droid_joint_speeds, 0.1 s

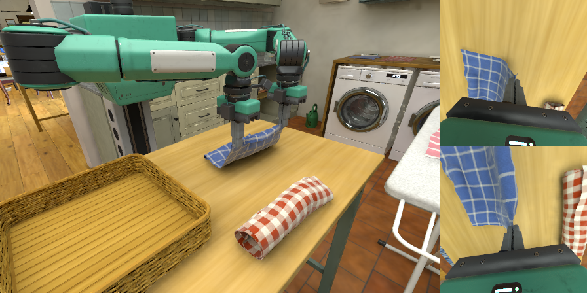R joints 91 13 -95 84 -89 86 -18, 610 21 113, 1 -1 -100, 100 -1 1, 2. L joints 91 44 -94 97 90 -87 -37, 616 230 113, 0 0 -100, 100 -1 0, 2. Torso joints 583. Base. Camera 985 -371 380, -67 59 -46, 67 74 -3

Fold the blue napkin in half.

[-0.04, -0.12, 0.00, -0.45, 0.00, 0.00, -0.33, 1.00, -0.01, -0.20, -0.03, -0.45, 0.02, 0.04, -0.25, 0.99, 0.006, 0.000, 0.000, 0.00]
